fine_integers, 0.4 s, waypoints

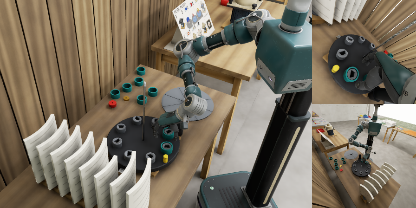R 455 -41 805, -1 0 -100, 87 -49 -1, 66, tips 15 6 125, 24 87 125, 7 87 126, -10 42 58, -22 41 53. Base. Camera 754 883 1801, -20 -74 -64, -97 22 4
45528,-4122,80452,-27107,-15769,178,6619,1529,560,12479,2411,8666,12547,666,8692,12554,-993,4184,5835,-2167,4081,5257,0,0,0

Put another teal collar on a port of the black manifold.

45474,-20570,79881,-29691,-10219,34,7138,1534,387,12472,2333,8986,12535,661,9031,12548,-988,4072,6579,-2088,3946,5982,3,6,-2
